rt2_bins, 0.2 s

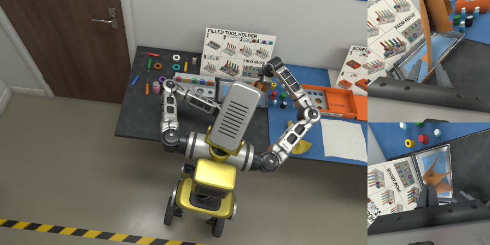R 554 -171 217, 31 3 -95, -94 -11 -31, 3. L 469 -60 97, 79 -40 -46, -61 -61 -50, 36. Base. Camera -487 112 1387, 49 6 -87, 22 -97 6

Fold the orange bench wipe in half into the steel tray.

0 128 128 128 128 128 128 255 136 122 124 127 129 127 171 128 128 128
